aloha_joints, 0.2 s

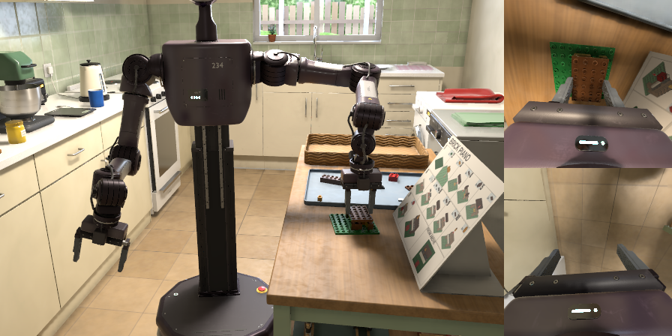R joints 17 11 -3 82 -22 -100 26, 528 -302 -16, -1 -27 -96, 8 96 -27, 110. L joints 59 79 -73 97 -78 -8 102, 411 442 52, 0 0 -100, 8 100 0, 56. Torso joints 733. Base. Camera 1653 50 623, -94 6 -33, 6 100 -2
[1.031, 1.378, -1.267, 1.692, -1.354, -0.132, 1.779, 0.51, 0.293, 0.195, -0.059, 1.439, -0.377, -1.749, 0.450, 1.00, 0.733, 0.000, 0.000, 0.000]

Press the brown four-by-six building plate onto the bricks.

[1.024, 1.374, -1.270, 1.686, -1.342, -0.135, 1.775, 0.43, 0.293, 0.195, -0.059, 1.440, -0.377, -1.749, 0.450, 1.00, 0.733, 0.000, 0.000, 0.000]
